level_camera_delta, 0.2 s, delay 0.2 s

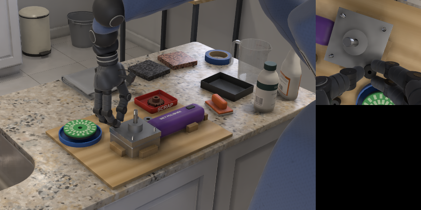R -91 769 1351, 13 99 -2, -57 6 -82, 10, tips 0 -18 177, 15 13 177, -15 15 177. Base. Camera 1784, 2 47 88, 100 -4 0

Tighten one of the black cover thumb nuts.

R501503498511584499490t500507497i500500500m500497500 B500500500
